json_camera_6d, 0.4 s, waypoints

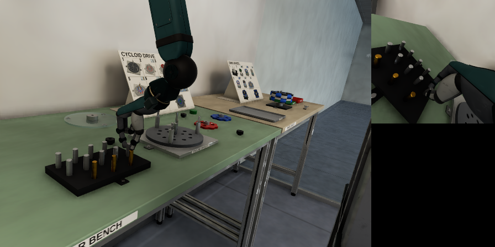R -148 54 660, -15 94 29, -86 -27 43, 0, tips 15 36 124, 16 57 125, 7 44 68. Base. Camera 297, 12 -95 -27
{"arm": {"position": [-0.148, 0.054, 0.660], "rotation": [-0.489, 0.185, -0.852, -0.859, -0.271, 0.434], "gripper": 0.000, "thumb": [0.015, 0.036, 0.124], "index": [0.016, 0.057, 0.125], "middle": [0.007, 0.044, 0.068]}, "base": [0.000, 0.000, 0.000]}

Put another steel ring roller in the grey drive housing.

{"arm": {"position": [-0.136, 0.034, 0.660], "rotation": [-0.496, 0.183, -0.849, -0.855, -0.273, 0.440], "gripper": 0.000, "thumb": [0.016, 0.046, 0.121], "index": [0.018, 0.047, 0.122], "middle": [0.007, 0.044, 0.063]}, "base": [0.000, 0.000, 0.000]}
